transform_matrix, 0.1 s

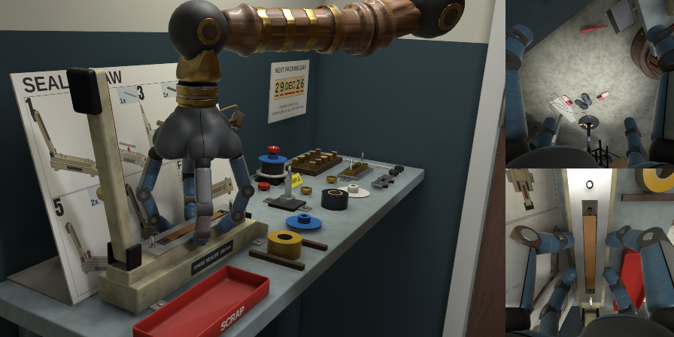R 567 -6 68, 0 0 -100, -52 85 0, 67, tips 0 -43 179, 43 1 178, 1 43 179, -42 -1 178. L 679 409 284, 0 0 -100, 0 -100 0, 195, tips 0 110 179, 110 0 179, 0 -110 179, -110 0 179. Base. Camera 270 694 365, 28 -92 -26, -95 -30 5
right matrix: -0.853 -0.522 -0.002 0.567 -0.522 0.853 -0.001 -0.006 0.002 0.000 -1.000 0.068; gripper: 0.067; thumb: 0.000 -0.043 0.179; index: 0.043 0.001 0.178; middle: 0.001 0.043 0.179; ring: -0.042 -0.001 0.178
left matrix: 1.000 0.000 -0.002 0.679 0.000 -1.000 -0.001 0.409 -0.002 0.001 -1.000 0.284; gripper: 0.195; thumb: 0.000 0.110 0.179; index: 0.110 0.000 0.179; middle: 0.000 -0.110 0.179; ring: -0.110 0.000 0.179
base: 0.000 0.000 0.000

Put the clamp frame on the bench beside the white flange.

right matrix: -0.853 -0.522 -0.002 0.567 -0.522 0.853 -0.002 -0.006 0.003 0.000 -1.000 0.072; gripper: 0.049; thumb: 0.000 -0.033 0.175; index: 0.030 0.000 0.173; middle: 0.000 0.029 0.173; ring: -0.029 0.000 0.173
left matrix: 1.000 0.000 -0.002 0.679 0.000 -1.000 0.001 0.409 -0.002 -0.001 -1.000 0.284
